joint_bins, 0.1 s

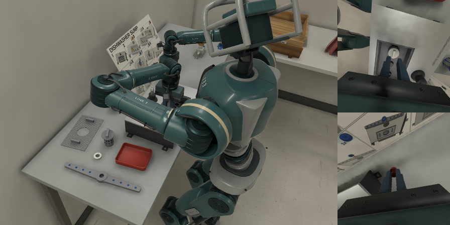R joints 76 56 -84 97 -98 86 -135, 474 -295 60, 0 0 -100, -8 -100 0, 13. L joints 97 12 -98 119 -87 80 26, 294 -16 116, 0 0 -100, 98 17 0, 18. Torso joints 411. Base. Camera -138 725 913, 36 -62 -69, -84 -55 6

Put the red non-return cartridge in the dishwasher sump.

130 128 126 128 129 128 128 0 128 128 128 128 128 128 128 41 128 128 128 128
